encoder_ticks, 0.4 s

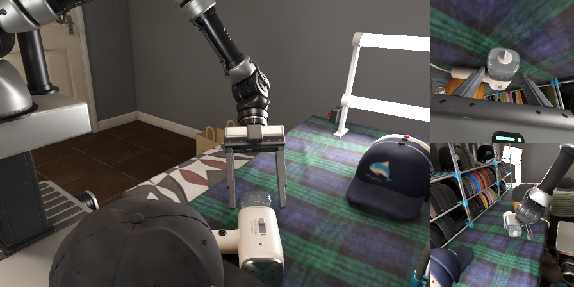R joints -56 61 -9 85 -47 55 -38, 510 271 59, 46 -55 -70, 81 58 8, 90. Torso joints 157. Camera 767 -202 417, -57 72 -40, 78 62 2
1415,2737,1940,3021,1514,2673,1614,90,157

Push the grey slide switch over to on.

1437,2672,1941,3054,1517,2681,1574,90,157
